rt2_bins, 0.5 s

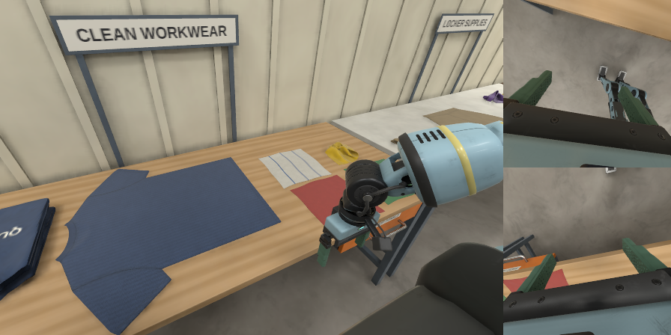R 321 -384 972, 0 -1 -100, 0 100 -1, 110. L 324 383 973, 0 0 -100, 1 -100 0, 110. Base. Head -26 34. Camera 106 -38 1452, 74 -36 -56, -43 -90 0

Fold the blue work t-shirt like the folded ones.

0 128 128 128 128 128 128 0 128 128 128 128 128 128 0 132 138 129 128 128
